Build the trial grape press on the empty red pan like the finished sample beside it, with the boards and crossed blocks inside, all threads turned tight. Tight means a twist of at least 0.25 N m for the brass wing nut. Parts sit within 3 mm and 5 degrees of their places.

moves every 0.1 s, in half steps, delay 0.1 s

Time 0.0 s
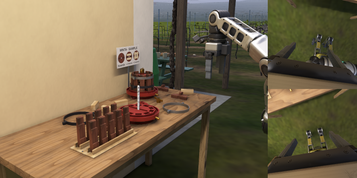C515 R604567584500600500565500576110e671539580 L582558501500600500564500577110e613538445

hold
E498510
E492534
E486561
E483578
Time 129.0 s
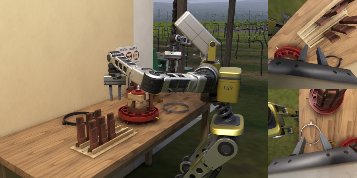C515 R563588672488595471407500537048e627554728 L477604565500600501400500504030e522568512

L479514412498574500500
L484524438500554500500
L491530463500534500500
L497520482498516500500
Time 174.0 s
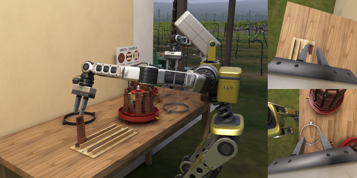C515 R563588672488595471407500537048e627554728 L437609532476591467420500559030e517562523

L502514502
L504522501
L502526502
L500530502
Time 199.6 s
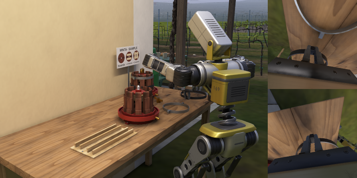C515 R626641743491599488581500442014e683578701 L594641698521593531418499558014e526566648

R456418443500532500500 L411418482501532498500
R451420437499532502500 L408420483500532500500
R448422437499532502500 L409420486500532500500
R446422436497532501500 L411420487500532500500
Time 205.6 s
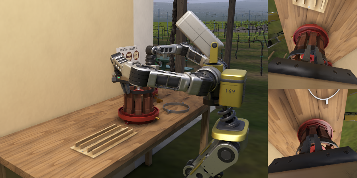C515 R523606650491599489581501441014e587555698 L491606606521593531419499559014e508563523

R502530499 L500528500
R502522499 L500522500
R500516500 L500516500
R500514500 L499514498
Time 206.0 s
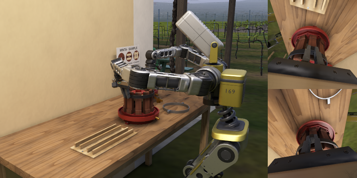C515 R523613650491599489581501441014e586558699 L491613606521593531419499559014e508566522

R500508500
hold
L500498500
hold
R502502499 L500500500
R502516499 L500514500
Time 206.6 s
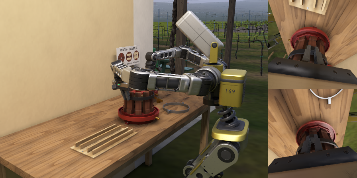C515 R523615650491599489581501441014e586559699 L491615606521593531419499559014e507567522

R500530500 L500530500
R500542500 L500542500e499510498
R500546500e496514501 L500544500
R502542499 L502542499
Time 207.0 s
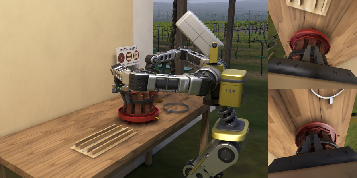C515 R523621650491599489581501441014e586562700 L491621606521593531419499559014e507568522

R502536499 L500536500
R500528500 L500526500
R500518500 L500516500
L500508500
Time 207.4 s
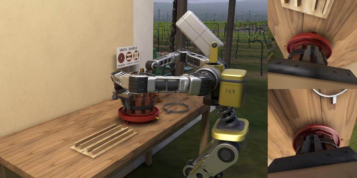C515 R523630650491599489581501441014e585565700 L491629606521593531419499559014e507571522

R502502499
R500500500
hold
hold
R500500500500500500516 L500500500501500502516
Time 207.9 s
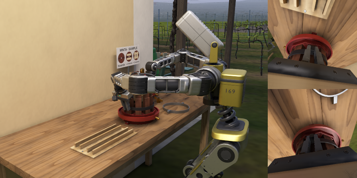C515 R523631650491599489581501441014e585566700 L491630606522593531419499559014e507572522

hold
L500500500500500500500
hold
R500496500 L500498500
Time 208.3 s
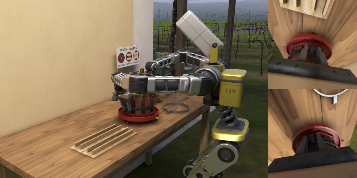C515 R523631650491599489581500441030e585566700 L491630606521593531419499559030e507572522

R500478500 L502478499
R500458500 L502456499
R501440502 L500438500
R500432500 L500430500
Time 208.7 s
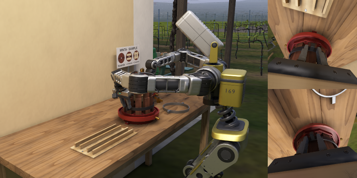C515 R523626650491599489581501441030e585564700 L491625606521593531419499559030e507570522

R500428500 L500426500
R500428500 L500428500
R500428500 L501426502
R505434503e510462493 L506428505
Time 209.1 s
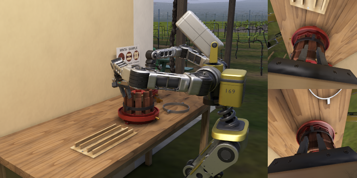C515 R523611650491599489581501441030e587557699 L491610606521593531419499559030e508564522

R525458515e528476509 L526438517498500501500e505464515
R550488533 L552454535497500503500e504462526
R569522550 L577470554495500504500
R582546557500500500504 L592482565493500504504
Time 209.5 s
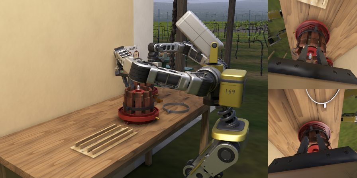C515 R529601653491599489581501441030e593553701 L497596610520593530419499559030e509557526

R586556558 L597496567493500504500
R589556559 L600506569495500504500
R587554560 L597516567495500504500e507474573
R586554558 L595526566495500504500e513474580
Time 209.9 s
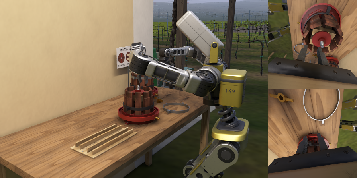C515 R547612666490599489581501441034e613561712 L518595624517595525419499559034e509551539

R586554558 L592544563493500504500
R588556559 L584558559495500504500
R587554560 L573576549495500504500
R586554558499498498500 L564590541495500504500
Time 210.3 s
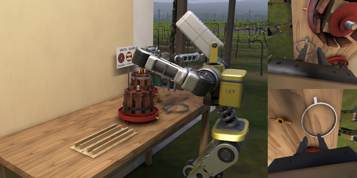C515 R567624679490599488581501441034e638571714 L538604638514597520419499559034e512548557

R579554554 L558598539495500504500
R566550547500500500500 L553600537495500504500
R545544531 L545594533495498504500
R524536516 L540586528495498504500
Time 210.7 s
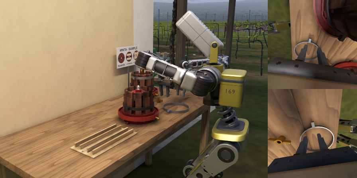C515 R584636691491599488581500442034e660578708 L551625647511598515419500559034e516555574

R511524507 L526568517e518526540
R504512505 L513548509e511516522
L503526503500500500500
L501512502
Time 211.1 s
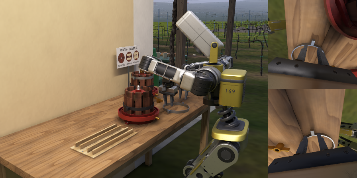C515 R587642693491599488581500441034e664579707 L557640651509599513419500558034e520561584

L500504500
hold
hold
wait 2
R501520498498502501500 L496518501500504500500
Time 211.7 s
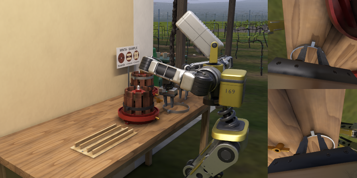C515 R587642693491599488581500441034e664579707 L557642651509599513419500558034e520562585

R501540498498504501500 L495538504
R501548498 L497548503500502500500
R501544498 L499544502500502500500
R500528500 L500528500
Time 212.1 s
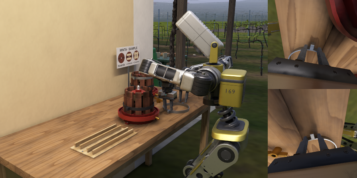C515 R587649693490599487580500440034e663579707 L556648652509599512420500560034e520566586

R498510501 L500512500
R500502500
hold
R500500500500500500466 L500498500500500500466
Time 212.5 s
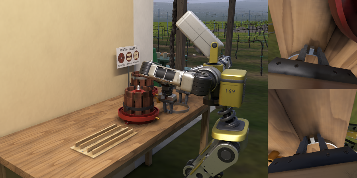C515 R587652693490599487580500440034e662579708 L556652652509599512420500560034e520568587

R500500500
L500500500
hold
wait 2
R500478500 L500478500
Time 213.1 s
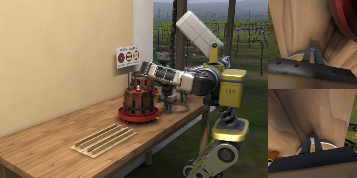C515 R587652693490599487580500440014e662579707 L556652652509599512420500560014e520568587

R499454498 L499454498
R489432493 L491432492
R481418487 L481418487
R470408482 L471410479
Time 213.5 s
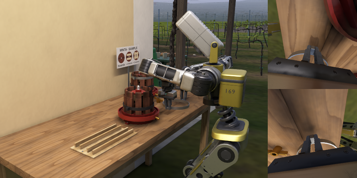C515 R587644692490599487580500440014e663578707 L556644651509599512420500560014e520563585

R463406475 L463406475
R460406472 L460406472
R459406473e443468519 L460406472e491478471
R457406473 L460406470e493458450
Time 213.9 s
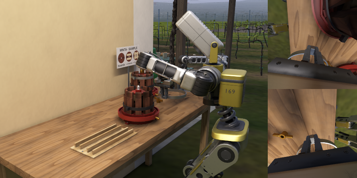C515 R579623687491599487580499440014e654576711 L548623646509599513420500560014e516553574

R454408472 L457408469
R450414465 L450414465500500500500
R442422461 L442422461
R433432455 L432432453
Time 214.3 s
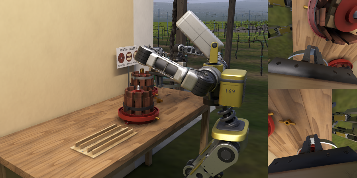C515 R569603680491599487580500440014e639566714 L539603639509599513420499560014e515545563

R427442451 L427442451
R422454448e408450479 L421454446
R417464445e408454471 L418464443
R415478444e406464465 L416478441
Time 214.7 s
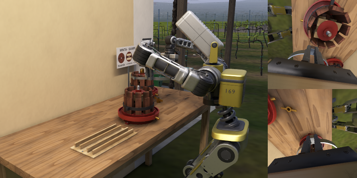C515 R554590670491599487580499440014e619555711 L523590629509599513420500560014e513544550

R412492443e410474462 L414490442
R413510445e413486459 L414508442
R415526446501498502500e419496457 L419524445
R431542456 L432542453
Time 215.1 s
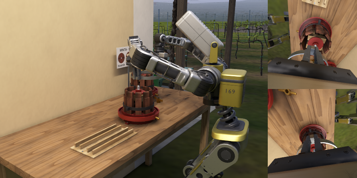C515 R535588657491599487580499440014e599548703 L504588616509599513420500560014e511547539

R449554467 L450552465498498501500
R472552483499498502500 L472550481
R488542495 L490540495e496510495
R498526501 L498524499
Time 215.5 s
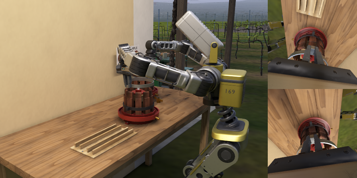C515 R523598649492599488580499440014e587551697 L493598608510599513420500560014e509554533

R501514502 L500512500
hold
hold
hold
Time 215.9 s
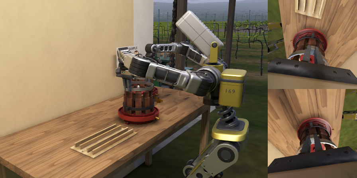C515 R523602649491599487580500440014e587553697 L492602608509599513420500560014e508554532

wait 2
R500504500 L502502499498500501500
R502510499498500501500 L502506499496500501500
R502514499498500501500 L500512500
R500516500 L500516500
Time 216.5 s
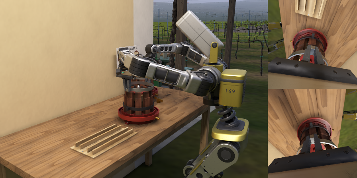C515 R523603649491599486580499440014e587554698 L493603608509599512420500560014e508554533

R500520500 L499520498
R500524500 L500524500
R500526500 L500528500
R500528500 L500530500
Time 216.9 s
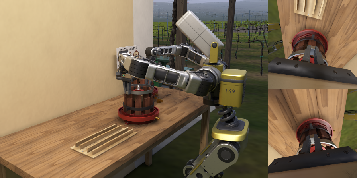C515 R523608649490599486580499440014e587556699 L492607608508599511420500560014e508556533

R500524500 L500524500
R502518499 L502518499
hold
L500502500
